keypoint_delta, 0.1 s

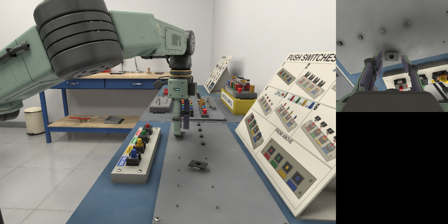R 36 208 637, 0 100 -1, -33 -1 -95, 50. Base. Camera 246, 0 25 97, 100 0 0

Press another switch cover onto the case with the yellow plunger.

R499501500501499500501500500 B500500500
